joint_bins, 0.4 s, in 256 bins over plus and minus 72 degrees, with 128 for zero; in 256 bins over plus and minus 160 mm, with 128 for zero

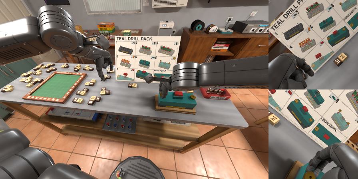R joints 126 22 -113 116 71 -63 90, 464 -9 56, -1 0 -100, 98 20 -1, 16, tips 14 30 124, 24 61 125, 6 60 125, -10 42 56, -22 42 51. L joints 150 67 -116 127 88 -77 58, 420 262 171, 0 0 -100, -100 0 0, 39, tips 15 -9 124, 15 -83 125, 7 -43 74, -10 -40 66, -22 -39 60. Torso joints 214. Base. Head 18 40. Camera 133 27 419, 64 24 -73, 31 -95 -4

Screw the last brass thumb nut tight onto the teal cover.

128 106 129 108 153 92 182 4 128 128 128 128 128 128 128 128 128 128 128 128 128 128 128 128 128 128 128 128 128 128 104 128 128 128 128 128 128 128 128 128 128 128 128 128 128 128 127 128 128 128 128 128
